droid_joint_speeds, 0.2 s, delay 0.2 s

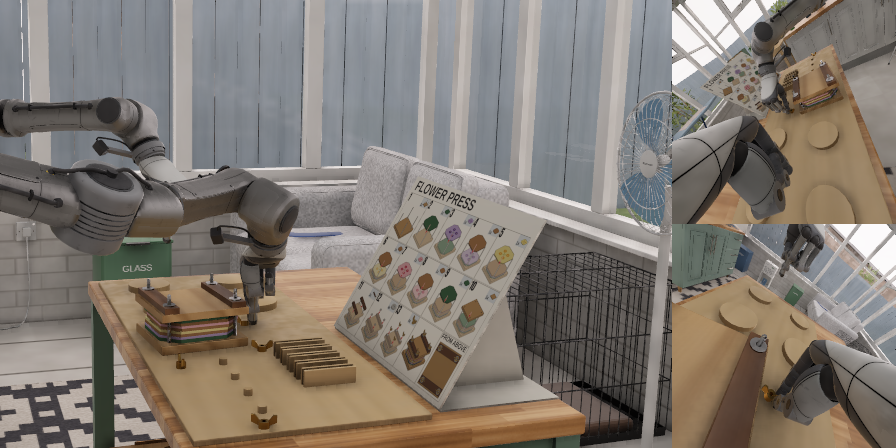R joints 71 10 -56 47 85 -60 -41, 758 62 27, 0 0 -100, 18 98 0, 0, tips 17 43 133, 18 56 135, 7 48 68, -11 47 60. L joints 44 67 -39 99 95 -61 -27, 656 317 122, 0 0 -100, -51 86 0, 0, tips 23 -50 90, 19 -56 136, 6 -48 83, -11 -44 75. Torso joints 737. Base. Camera 274 -1629 526, 34 92 -19, 94 -34 3

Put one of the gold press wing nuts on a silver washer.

[0.01, 0.05, 0.01, 0.09, -0.01, -0.03, 0.07, 1.00, 0.000, 0.000, 0.000, 0.000, 0.000, 0.000, 0.000, 0.000, 0.000, 0.000, 0.000, 0.000, 0.00, 0.00, 0.00, 0.00, 0.00, 0.00, 0.00, 1.00, -0.001, 0.000, -0.006, 0.001, 0.005, -0.004, 0.000, 0.000, 0.000, 0.000, 0.000, 0.000, 0.000, 0.000, 0.000, 0.00]
